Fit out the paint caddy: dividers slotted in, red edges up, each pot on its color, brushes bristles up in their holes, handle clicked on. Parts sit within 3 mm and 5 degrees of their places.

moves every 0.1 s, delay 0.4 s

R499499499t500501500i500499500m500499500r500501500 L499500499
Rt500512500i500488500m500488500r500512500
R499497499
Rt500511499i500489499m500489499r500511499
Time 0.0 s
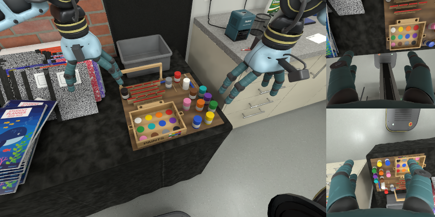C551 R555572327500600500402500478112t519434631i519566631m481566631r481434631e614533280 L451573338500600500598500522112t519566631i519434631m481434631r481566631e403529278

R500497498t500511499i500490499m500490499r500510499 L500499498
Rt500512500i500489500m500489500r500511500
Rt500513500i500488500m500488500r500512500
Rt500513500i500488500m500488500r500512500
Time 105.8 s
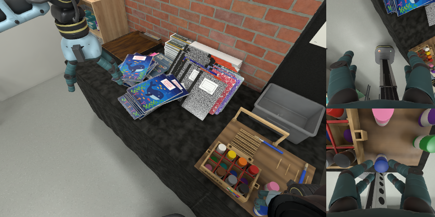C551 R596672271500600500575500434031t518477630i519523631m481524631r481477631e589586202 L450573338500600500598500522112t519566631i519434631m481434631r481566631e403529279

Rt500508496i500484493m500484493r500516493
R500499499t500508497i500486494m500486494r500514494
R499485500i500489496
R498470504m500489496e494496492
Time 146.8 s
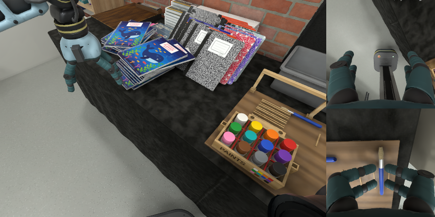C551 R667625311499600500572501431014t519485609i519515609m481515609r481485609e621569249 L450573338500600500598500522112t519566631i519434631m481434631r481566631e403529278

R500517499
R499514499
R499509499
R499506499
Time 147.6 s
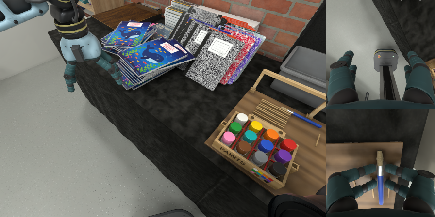C551 R667631311500600500572500431014t519485609i519515609m481515609r481485609e621570250 L450573338500600500598500522112t519566631i519434631m481434631r481566631e403529279

hold
Rt500505500i500495500m500496501r500504501
hold
Rt500505500i500495500m500496501r500504501
R500502498499500500500t500500499i500499499m500499499r500501499
Rt500502498i500496497m500496497r500504497
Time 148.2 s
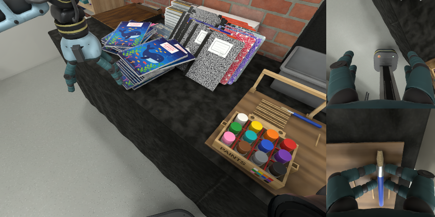C551 R668632311500600500572500431014t519485609i519515609m481514608r481486608e621570250 L450573338500600500598500522112t519566631i519434631m481434631r481566631e403529279

Rt500504497i500494495m500493495r500506495
R499501499t500504497r500507495
R499498499i500494496
R500494499r500506496
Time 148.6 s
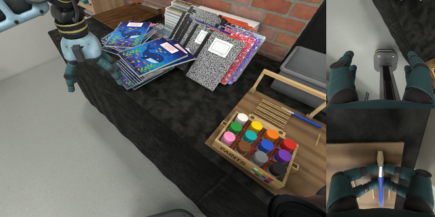C551 R668632311500600500572500431009t519488609i519512609m481512609r481488609e621570251 L450573338500600500598500522112t519566631i519434631m481434631r481566631e403529279

R500489499
R499483499
R499478498
R499475499
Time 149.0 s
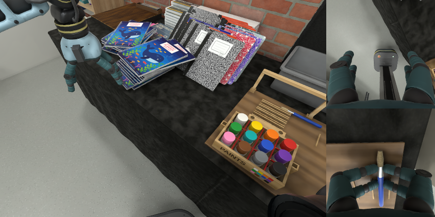C551 R667632311500600500572500431007t519488608i519511608m481512608r481489608e621570250 L450573338500600500598500522112t519566631i519434631m481434631r481566631e403529279

R499481499
hold
hold
hold
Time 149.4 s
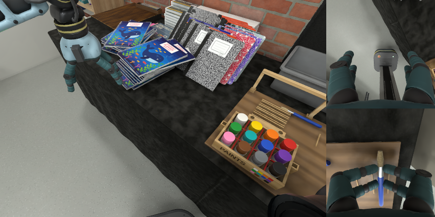C551 R667626311500600500572500431007t519488608i519511608m481512608r481489608e621569250 L450573338500600500598500522112t519566631i519434631m481434631r481566631e403529279

hold
R499497499 L499498499
R499491499e500492500 L499492499e501493501
R499483499e500483500 L499484499e501485501
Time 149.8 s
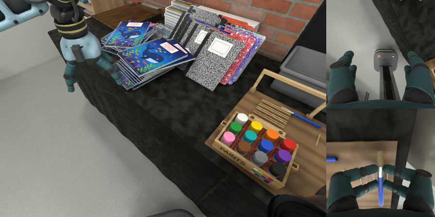C551 R667622311500600500572500431007t519488608i519511608m481512608r481489608e621568250 L450573338500600500598500522112t519566631i519434631m481434631r481566631e403529279

R499474499e500476500 L500475498e501477501
R499468499e500473500 L499469498e502473500
R499470499e500474500 L499470498e502473500
R499473499e500476501 L499474499e502475501
R500475499e500476501 L500476499e501476501
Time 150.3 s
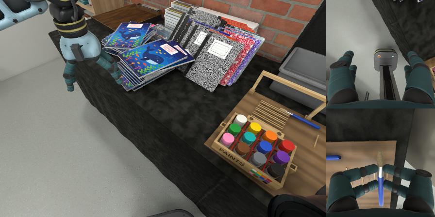C551 R667622311500600500572500431007t519488608i519511608m481512608r481489608e621568249 L450572338500600500598500522112t519566631i519434631m481434631r481566631e403529278

R500475499e500475501 L500476499e501476501
R500476499e500475500 L499476499e501476501
R499476499e500476500 L499477498e501477501
R499479499e500478500 L499479498e500479501
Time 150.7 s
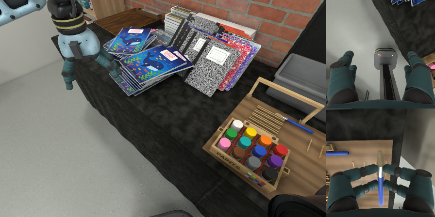C551 R667620311500600500572500431007t519488608i519511608m481512608r481489608e621568250 L450571338500600500598500522112t519566631i519434631m481434631r481566631e403528278

R499484499e500480500 L499485499e500482501
Re499488501 Le500488501
L499498499
hold
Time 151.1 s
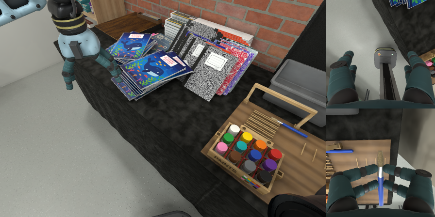C551 R667620311500600500572500431007t519488608i519511608m481512608r481489608e621568249 L450571338500600500598500522112t519566631i519434631m481434631r481566631e403528278

hold
hold
R492477500511494498500
R484457502521489495500
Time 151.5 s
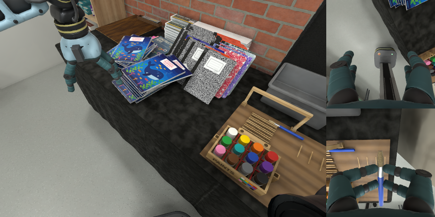C551 R667622311500600500572500431007t519488608i519511608m481512608r481489608e621568250 L450573338500600500598500522112t519566631i519434631m481434631r481566631e403529278

R473446503527486494500
R463449506528485493500
R454458511529485494500
R448467515529485494500
R444474517529485495500
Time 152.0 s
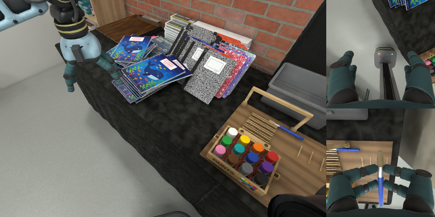C551 R664613312503599515578507438007t519488608i519511608m481512608r481489608e619573239 L450573338500600500598500522112t519566631i519434631m481434631r481566631e403529278

R442480517529484495500
R440484518529484495500
R439487519529484494500
R438490519530484494500
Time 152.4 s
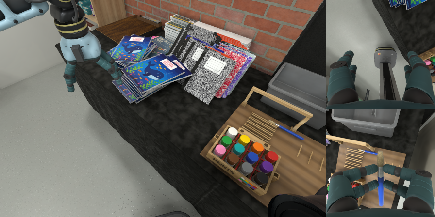C551 R648599318505587549589518457007t519488608i519511608m481512608r481489608e611584229 L450573338500600500598500522112t519566631i519434631m481434631r481566631e403529279

R437493520530484495500
R438494520530484495500t500503499i500495497m500493495
R439495520529484495500
R439496520530484494500
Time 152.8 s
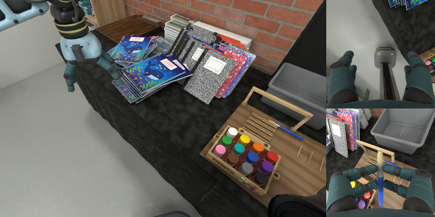C551 R628593325500565576596521482007t519488608i519511608m481512608r481489608e598597223 L450573338500600500598500522112t519566631i519434631m481434631r481566631e403529279

R439497520530484494500
R439498520530484494500
R443499519528485495500
R460500513519490497500
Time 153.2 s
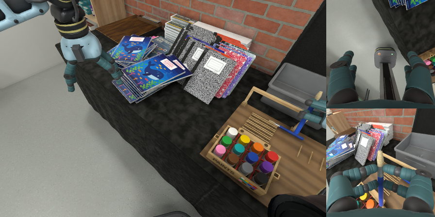C551 R606591333487536592598516508007t519488608i519511608m481511608r481489608e581608221 L450573338500600500598500522112t519566631i519434631m481434631r481566631e403529279

hold
R494500501503498500500
R499499499
hold
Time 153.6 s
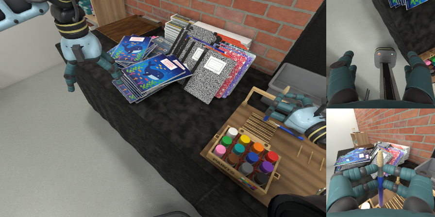C551 R585590340471504596596503529007t519488609i519511608m481511608r481489608e567613224 L450573338500600500598500522112t519566631i519434631m481434631r481566631e404529279

hold
R499504499e498506503 L500504499e500506501
R499511499e498513502 L500511499e500513501
R500520499e499520502 L500520499e500521501
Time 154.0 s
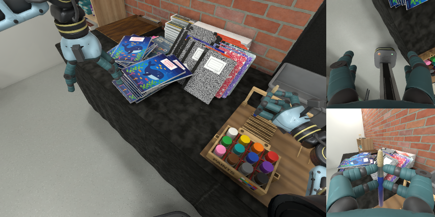C551 R582590341468500595595501532007t519488609i519511608m481511608r481489608e565614224 L450573338500600500598500522112t519566631i519434631m481434631r481566631e403529279

R500527499e499524500 L499527499e499526501
R500530499e498526500 L500530499e499528500
R500529499e499526500 L500529499e500527500
R500525499e500526501 L500525498e500526500
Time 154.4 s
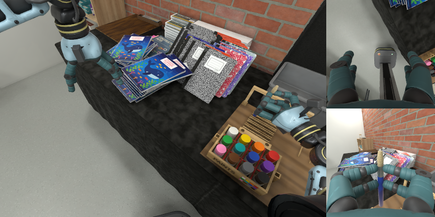C551 R582590341468500595595501532007t519488609i519511608m481511608r481489608e565614225 L451573338500600500598500522112t519566631i519434631m481434631r481566631e403529279

R500524499e501525501 L500524498e500525500
R500524499e501525501 L499524499e500525500
R500524499e501525500 L499524499e501525500
R500521499e502525501 L500521499e501524500
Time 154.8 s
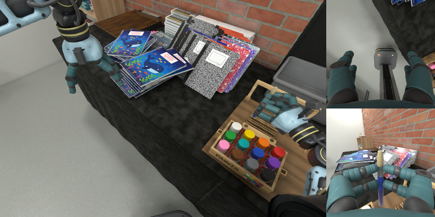C551 R582592341468500595595501532007t519488609i519511608m481511608r481489608e564614224 L451574338500600500598500522112t519566631i519434631m481434631r481566631e403530279

R500515499e503523501 L500515499e502521500
hold
hold
hold
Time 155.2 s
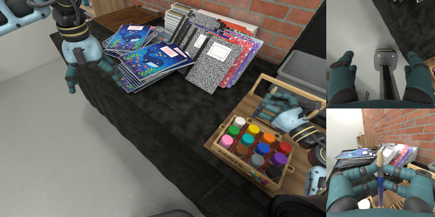C551 R582591341468500595595501532007t519488609i519511608m481511608r481489608e564614225 L450574338500600500598500522112t519566631i519434631m481434631r481566631e403530279

hold
R499500499
hold
R499501499
R500505499501500499500
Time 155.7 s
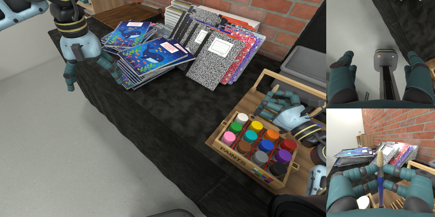C551 R582590341468500595595501532007t519488609i519511608m481511608r481489608e565614225 L450572338500600500598500522112t519566631i519434631m481434631r481566631e403529279

R500509500
R500510500501500500500
R500509499
R499509499
R499508499
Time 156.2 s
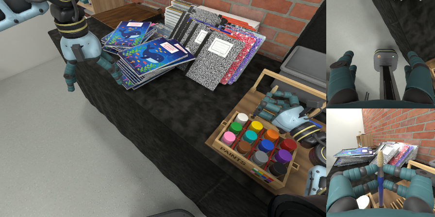C551 R582591341468499595595500532007t519488609i519511608m481511608r481489608e564614225 L450572338500600500598500522112t519566631i519434631m481434631r481566631e403529279

hold
L500500499
hold
hold
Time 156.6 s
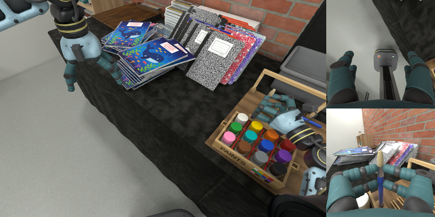C551 R582595341468499595595500532007t519488609i519511608m481511608r481489608e562614225 L450572338500600500598500522112t519566631i519434631m481434631r481566631e403529279

R500507499
R500514499t500503497m500494496
R500518499
R500517499
R500513499
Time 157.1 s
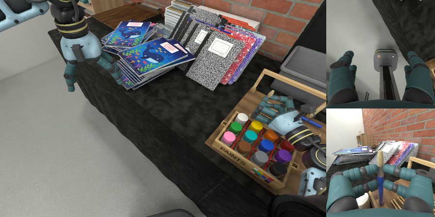C551 R582596341468499595595500532007t519488609i519511608m481511608r481489608e562614225 L451573338500600500598500522112t519566631i519434631m481434631r481566631e403529279

R500508499
R500504499
hold
hold
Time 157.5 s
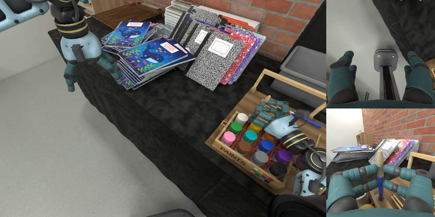C551 R582602341468499595595500532007t519488608i519511608m481511608r481489608e560615225 L451573338500600500598500522112t519566631i519434631m481434631r481566631e404529279

hold
Rt500502499i500497499m500497498r500503498
Rt500501500i500500501m500500499r500499500
Rt500498500i500502500m500502500r500498500
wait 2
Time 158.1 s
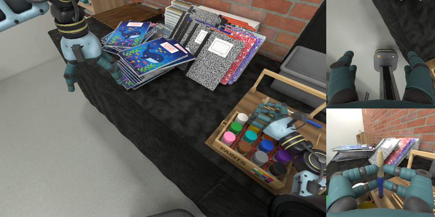C551 R582603341468499595595500532007t519488608i519511608m481511608r481489608e559615225 L451573338500600500598500522112t519566631i519434631m481434631r481566631e404529279

hold
R502499492
R506499479
R509490474496500498500i500501500m500501500r500499500
R510472481489500496500
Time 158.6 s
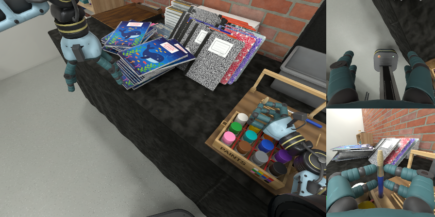C551 R582603341468499595595500532011t519486608i519513608m481514608r481487608e559615225 L451573338500600500598500522112t519566631i519434631m481434631r481566631e404529279

R514463491478501493500t500499501m500501501r500499501e558483487
R523465498467504490500e583475500
R533474500461509489500i500501501e593467514
R540482500459514489500e591460527
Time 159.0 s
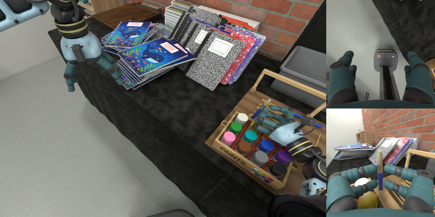C551 R585600335468505595595500532012t519486608i519514608m481514608r481486608e562612219 L451573338500600500598500522112t519566631i519434631m481434631r481566631e404529279

R544487500460520492500
R545491500461525494500
R545494500463529498500
R545496500466533501500
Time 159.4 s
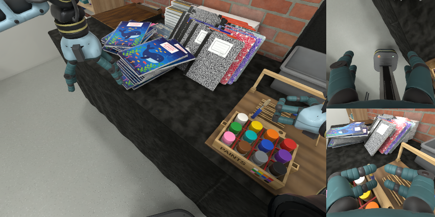C551 R595591334479549585597500524013t519485609i519515609m481515609r481485609e592601222 L450573338500600500598500522112t519566631i519434631m481434631r481566631e403529279

R544498500469536504500
R542500500473539506500
R540502499477540508500
R538503499481542509500
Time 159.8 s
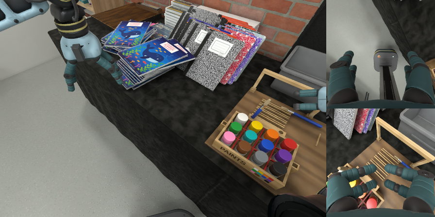C551 R612590334504583556600501492014t519485609i519515609m481515609r481485609e614584238 L450572338500600500598500522112t519566631i519434631m481434631r481566631e403529279

R536505498485543510500
R535506498489544510500
R534508498492546510500
R532510498494547509500
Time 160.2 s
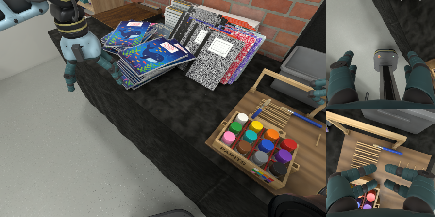C551 R627590333515596524584500446014t519485609i519515609m481515609r481485609e621571251 L450572338500600500598500522112t519566631i519434631m481434631r481566631e403529279

R530512498496547508500
R527514498498546507500
R525516497500546506500
R522518497501547505500
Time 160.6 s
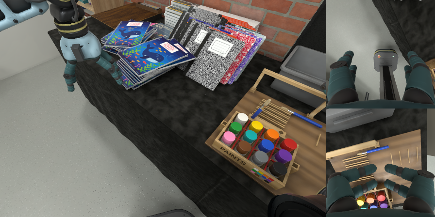C551 R639593333510599505543500410014t519485609i519515609m481515609r481485609e622564259 L450572338500600500598500522112t519566631i519434631m481434631r481566631e403529278

R518521497501547503500
R514523498501547502500e500496502
R509527498501542501500
R504533498501534500500
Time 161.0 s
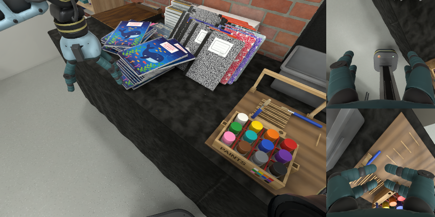C551 R648598333503600499487499401014t519485609i519515609m481515609r481485609e622561263 L450572338500600500598500522112t519566631i519434631m481434631r481566631e403529278

R501542498501522500500
R500552499501511500500
R500547499
R500529498
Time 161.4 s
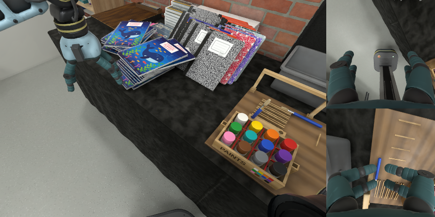C551 R652608333500600499439499421014t519485609i519515609m481515609r481485609e622561263 L450572338500600500598500522112t519566631i519434631m481434631r481566631e403529278

hold
hold
hold
R499499499
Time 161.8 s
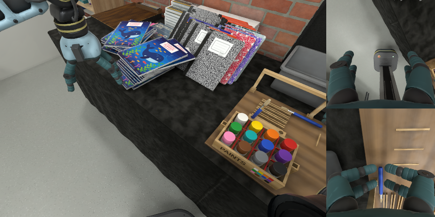C551 R653624332500600499431499427014t519485609i519515609m481515609r481485609e621562263 L450572338500600500598500522112t519566631i519434631m481434631r481566631e403529278

hold
hold
R499507499
R499514499
R499516499
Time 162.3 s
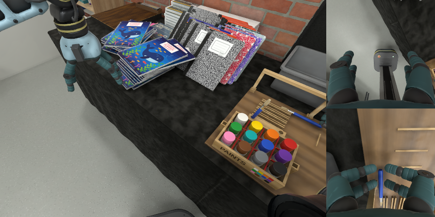C551 R653625332500600499431500427014t519485609i519515609m481515609r481485609e621562263 L450572338500600500598500522112t519566631i519434631m481434631r481566631e403529278

R499512499
R499509499
R499506499
hold
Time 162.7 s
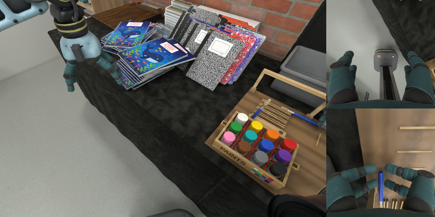C551 R653629333500600499431500427014t519485609i519515609m481515609r481485609e621562264 L450572338500600500598500522112t519566631i519434631m481434631r481566631e403529278

Rr500499500
hold
Rm500501500
hold
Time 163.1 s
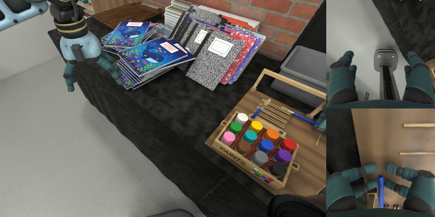C551 R653631333500600499431500427014t519485609i519515609m481515609r481485609e621562265 L450572338500600500598500522112t519566631i519434631m481434631r481566631e403529279

Rt500505500i500495500m500496500r500504500
hold
Rt500505500m500496500r500504500
Rt500505500i500495500m500501500r500499500
Rt500505500i500495500m500501500r500499500
Rt500504500i500495500
